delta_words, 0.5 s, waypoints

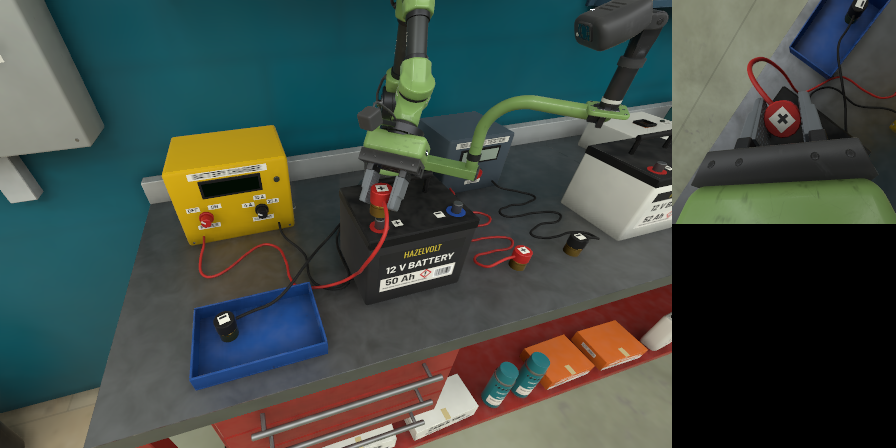R 67 293 427, -30 78 -55, -88 0 48, 35. Camera 1405, -1 63 78, 100 2 0

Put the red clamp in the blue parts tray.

R left 80 up 15 near 47 tipnear 4 cw 12 tipleft 2 close 10
